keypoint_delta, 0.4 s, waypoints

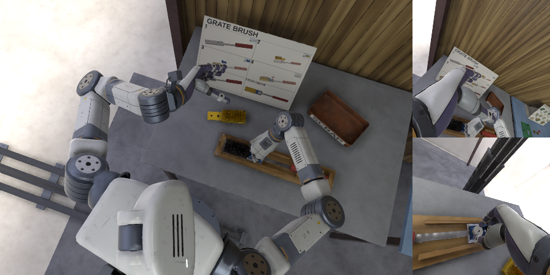R 219 1249 259, 0 100 1, -78 0 -62, 11, tips 16 29 124, 15 66 125, 6 44 67, -10 41 60, -21 40 54. L 56 849 380, 94 35 -4, 6 -27 -96, 96, tips 15 12 123, 21 -106 124, 4 -106 125, -13 -107 122, -28 -104 102. Base. Camera 1300, 1 97 26, 100 -1 0

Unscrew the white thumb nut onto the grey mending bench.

R499501501487500495513500500t497507498i501494499m500500501r500500500l500499500 L500500500499499500500499500
